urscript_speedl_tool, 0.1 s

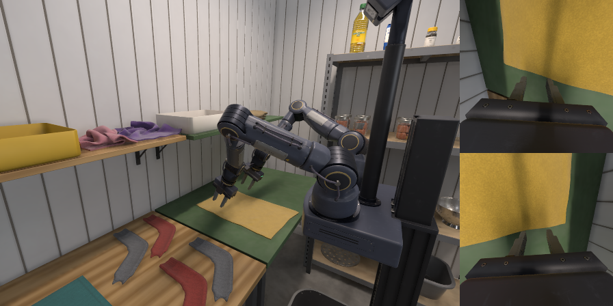R 97 509 1164, -34 91 24, -73 -42 54, 41. L -52 510 965, -34 91 24, 73 42 -54, 40. Base. Camera 585, 0 27 96, 100 -1 0

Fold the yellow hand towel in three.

speedl(in_tool([0.000, -0.198, -0.064, 0.53, -0.07, 0.06]), a=5) # right
rq_move(159) # right
speedl(in_tool([-0.002, 0.185, -0.063, -0.56, 0.00, 0.04]), a=5) # left
rq_move(161) # left
set_base([0.000, 0.000, 0.00])
